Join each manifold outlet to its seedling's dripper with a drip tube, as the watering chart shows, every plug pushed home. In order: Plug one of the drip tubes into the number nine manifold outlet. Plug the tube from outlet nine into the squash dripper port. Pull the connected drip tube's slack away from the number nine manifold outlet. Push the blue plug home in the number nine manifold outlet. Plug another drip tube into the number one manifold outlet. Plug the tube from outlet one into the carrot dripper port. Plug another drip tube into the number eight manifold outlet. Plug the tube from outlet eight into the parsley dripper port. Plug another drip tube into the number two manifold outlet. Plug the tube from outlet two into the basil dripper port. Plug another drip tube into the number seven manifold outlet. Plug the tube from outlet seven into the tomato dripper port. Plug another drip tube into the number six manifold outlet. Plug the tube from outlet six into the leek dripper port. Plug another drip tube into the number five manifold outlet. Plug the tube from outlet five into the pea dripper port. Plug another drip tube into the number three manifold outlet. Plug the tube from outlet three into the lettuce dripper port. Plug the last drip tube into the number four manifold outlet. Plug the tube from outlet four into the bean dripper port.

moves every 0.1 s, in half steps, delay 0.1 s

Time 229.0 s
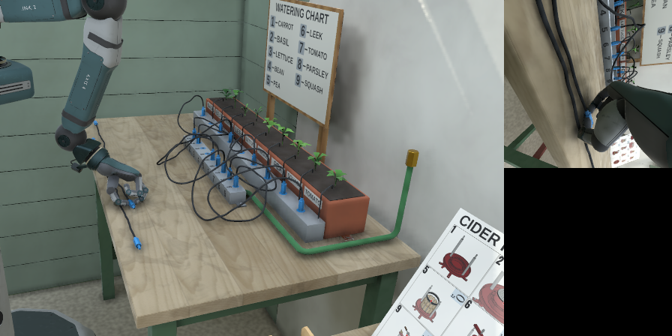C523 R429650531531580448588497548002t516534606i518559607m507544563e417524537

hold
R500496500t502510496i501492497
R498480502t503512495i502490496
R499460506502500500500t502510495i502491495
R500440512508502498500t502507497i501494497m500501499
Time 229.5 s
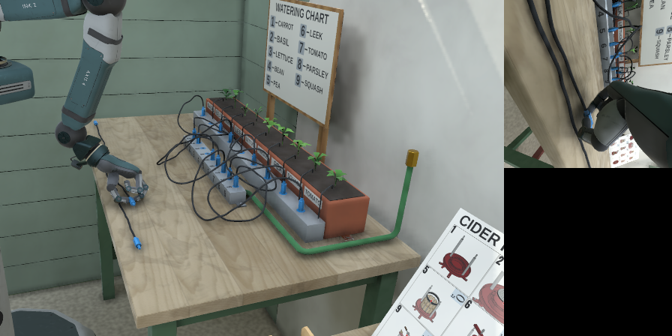C523 R429645532531580449588496548002t517535606i519559608m507545563e416518538

R506422523519510494500t501505498i500495498
R517412535529516492500t501506497
R537406542537520493500i501495497
R555406544543522492500t501505497
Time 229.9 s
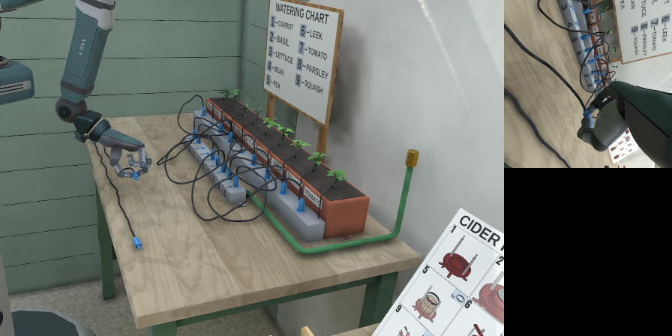C523 R432629538531586460591486539003t517535606i518559608m507546562e410503542

R559408552549524491500t501507497i501494497
R552410561553526492500t501508496i501493496
R541422574556524493500t501509496i501492496
R531434586558520493500t501510495i502491495
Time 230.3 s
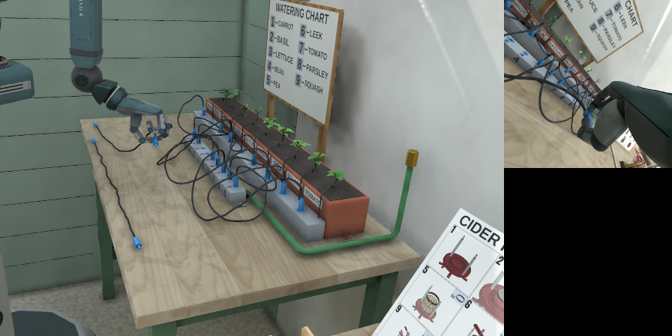C523 R444609551531594489595470513003t517534606i518559607m507546562e396482549

R520450596558518495500t501512494i502490495
R513464601559516499500i502489494
R520480606559514501500
R533490610558512503500
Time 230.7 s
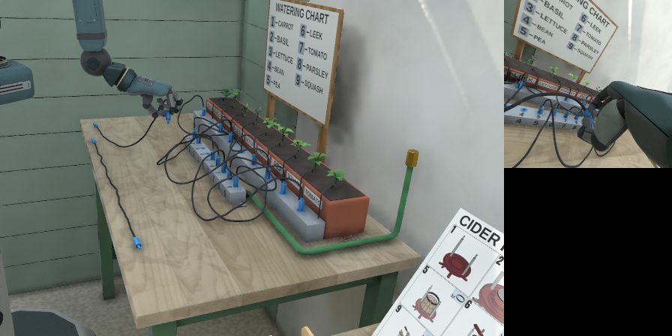C523 R448599572534591525594468486003t517535606i518559608m507546562e388475557

R542502614556510506500
R547510615554510508500
R546522613551510511500
R545534609549510511500
